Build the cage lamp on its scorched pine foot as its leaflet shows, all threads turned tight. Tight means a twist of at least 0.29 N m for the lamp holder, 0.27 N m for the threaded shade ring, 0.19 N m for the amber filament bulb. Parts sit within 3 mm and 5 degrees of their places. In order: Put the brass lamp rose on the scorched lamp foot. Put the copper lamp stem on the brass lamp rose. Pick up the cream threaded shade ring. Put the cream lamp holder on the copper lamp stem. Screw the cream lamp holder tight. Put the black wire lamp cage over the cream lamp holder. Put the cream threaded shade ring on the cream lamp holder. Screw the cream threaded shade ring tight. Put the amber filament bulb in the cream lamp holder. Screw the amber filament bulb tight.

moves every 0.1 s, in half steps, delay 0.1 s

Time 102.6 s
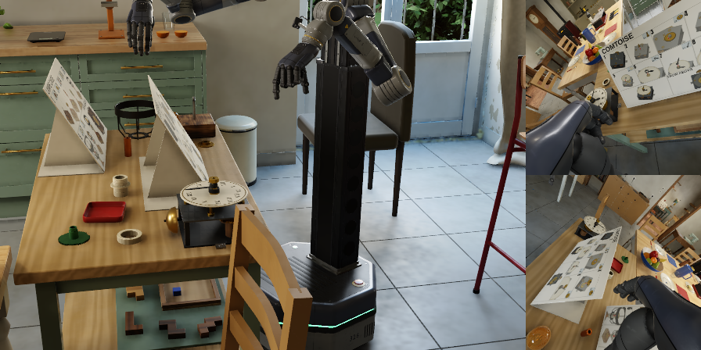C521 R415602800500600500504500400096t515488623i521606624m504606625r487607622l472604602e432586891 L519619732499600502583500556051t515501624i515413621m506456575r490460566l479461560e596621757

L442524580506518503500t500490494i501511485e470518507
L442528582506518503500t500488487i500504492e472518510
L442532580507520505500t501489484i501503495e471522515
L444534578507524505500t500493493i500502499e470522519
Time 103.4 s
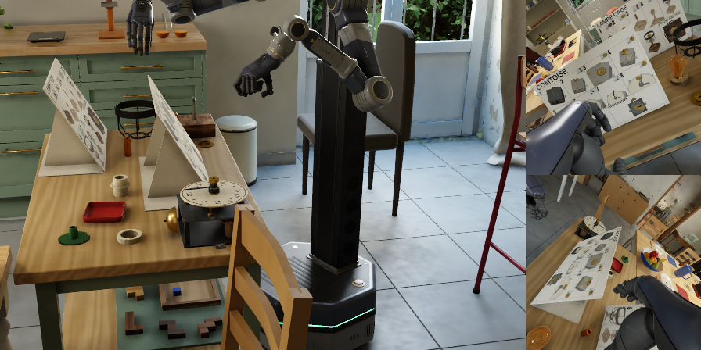C521 R415603800500600500504500400096t515488623i521606624m504606625r487607622l472604602e432586891 L494634765497599514597499526026t516482608i516426607m506456573r490460566l479461559e584629763

L445542574512532504500e471508503
L445544572512532504500e468506497
L445548572512530502500i500499500e463504492
L445550572512530502500e457500489
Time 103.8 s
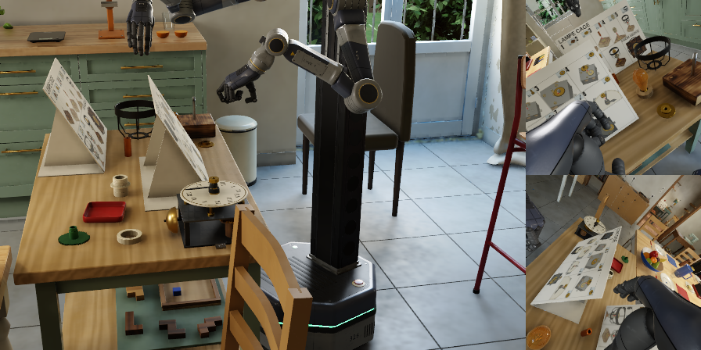C521 R415603800500600500504500400096t515488623i521606624m504606625r487607622l472604602e432586891 L482644782501597523600499502029t516483607i516422608m506456574r490460566l478461560e576630762

L446550570512528502500
L446552568510526502500
L448556566510524500500
L451558565510522500500
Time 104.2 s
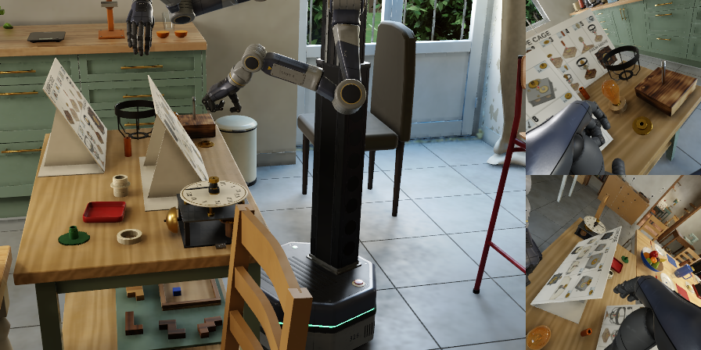C521 R415602800500600500504500400096t515488623i521606624m504606625r487607622l472604602e432586891 L470656798507595530598498480029t516483607i516422608m506456574r490460566l478461560e565630760

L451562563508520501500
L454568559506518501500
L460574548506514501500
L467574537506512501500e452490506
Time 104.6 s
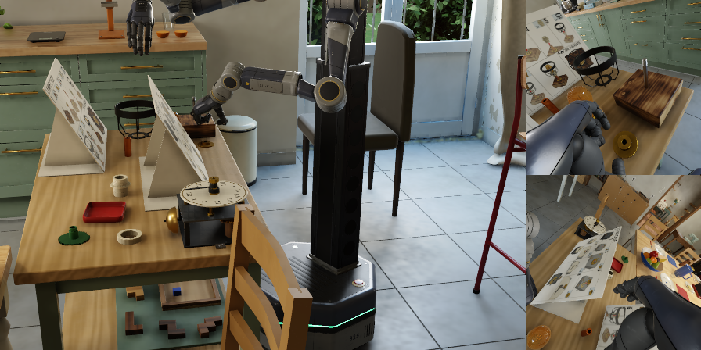C521 R415603800500600500504500400096t515488623i521606624m504606625r487607622l472604602e432586891 L460672811513593533594499466029t516483607i516422608m506456574r490460566l478461560e552628760

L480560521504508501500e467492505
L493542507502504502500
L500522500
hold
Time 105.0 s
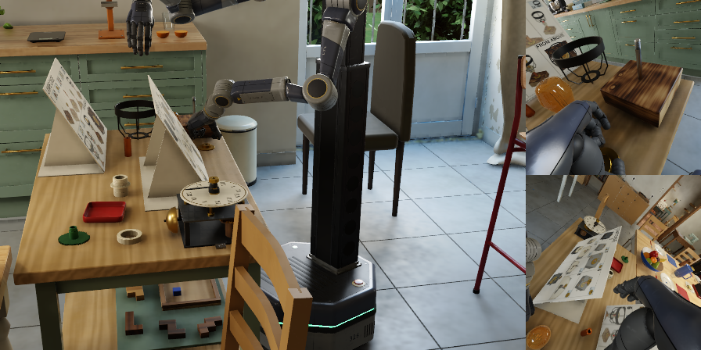C521 R415603800500600500504500400096t515488623i521606624m504606625r487607622l472604602e432586891 L457682814515593534592499462029t516483607i516422608m506456574r490460566l478461560e547627762

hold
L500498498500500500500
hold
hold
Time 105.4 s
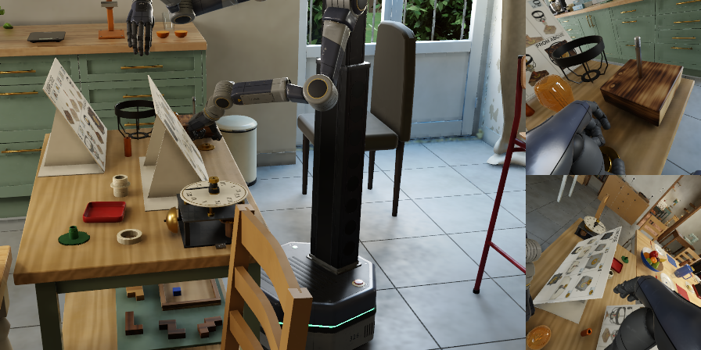C521 R415603800500600500504500400096t515488623i521606624m504606625r487607622l472604602e432586891 L457682814515593534592500462029t516483607i516422608m506456574r490460566l478461560e547627762

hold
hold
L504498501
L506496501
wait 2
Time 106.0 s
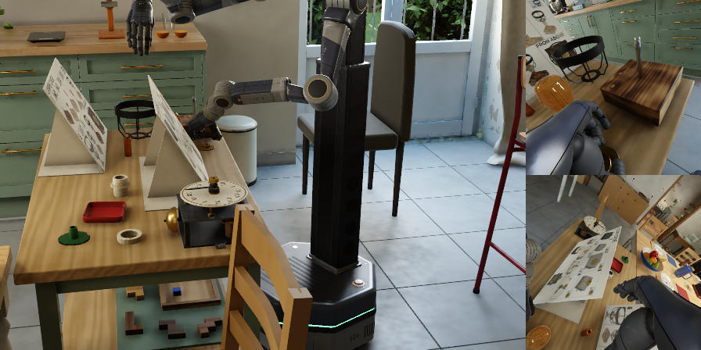C521 R415603800500600500504500400096t515488623i521606624m504606625r487607622l472604602e432586891 L458682814515593534592500462029t516483607i516422608m506456574r490460566l478461560e547627762

hold
L502484498500494500500
L502466498500486500500
L504456499500478500500
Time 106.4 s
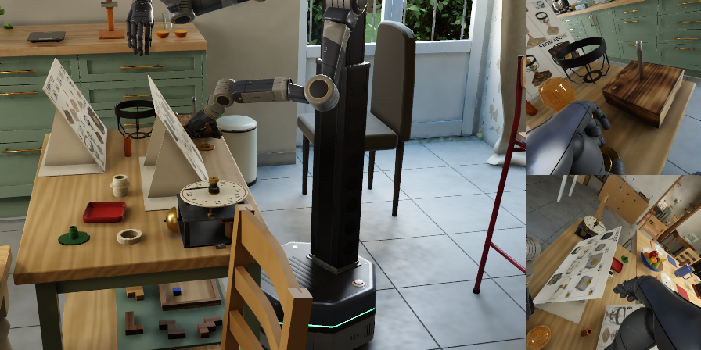C521 R414603800500600500504500400096t515488623i521606624m504606625r487607622l472604602e432586891 L458677814512593535595499469029t516483607i516422608m506456574r490460566l478461560e549628762

L505452497500470500500
L505454495500468500500
L505460493500468500500
L502478486500470500500e521512518
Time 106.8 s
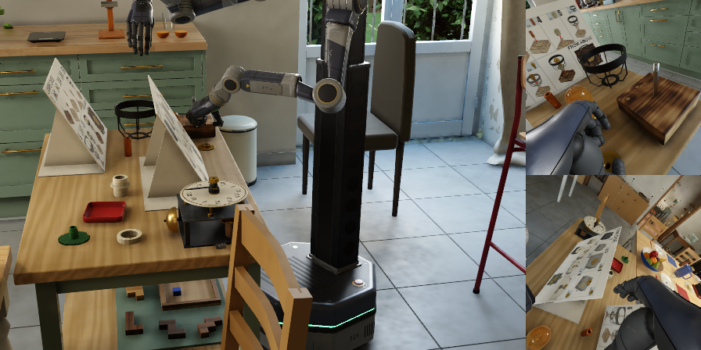C521 R415602800500600500504500400096t515488623i521606624m504606625r487607622l472604602e432586891 L458668813503593538600500493029t516483607i516422608m506456574r490460566l478461560e555631766

L503498482500472500500e523512520
L503516480500472500500e527516531
L505532483500468500500e531520544
L505544485500468500500
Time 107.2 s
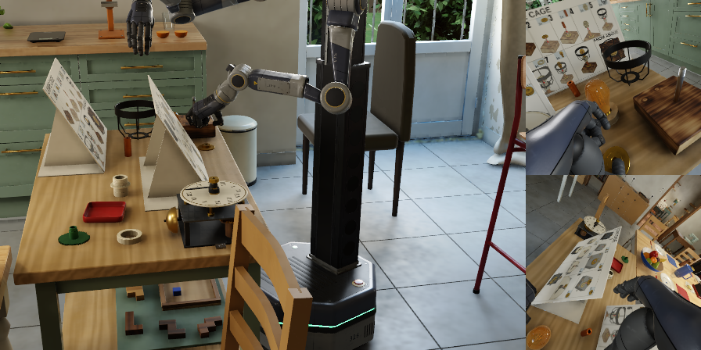C521 R415603800500600500504500400096t515488623i521606624m504606625r487607622l472604602e432586891 L458671809495593538599499513029t516483607i516422608m506456574r490460566l478461560e562635773

L504548487500470502500
L504544490500478502500
L503534494500488500500
L503518496
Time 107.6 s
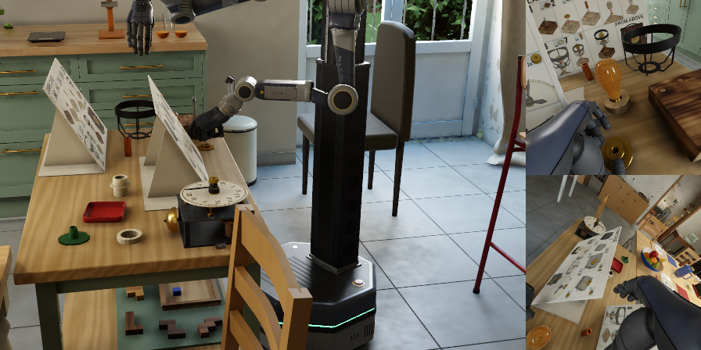C521 R415602800500600500504500400096t515488623i521606624m504606625r487607622l472604602e432586891 L458681806489592537595500530029t516483607i516422608m506456574r490460566l478461560e566637782

hold
hold
hold
L504510501t501495500i501505500
L504520501498498500500
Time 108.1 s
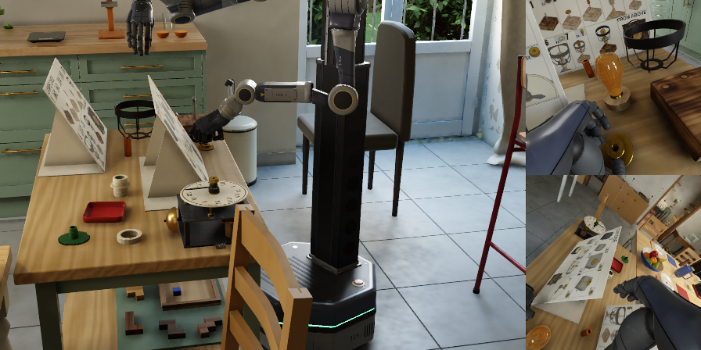C521 R415603800500600500504500400096t515488623i521606624m504606625r487607622l472604602e432586891 L458682806489592537595500530029t516483607i516422608m506456574r490460566l478461560e567638782

L504520501i500505500
L502518500t500497500i500505500
L502510500i501505500
Li501505500
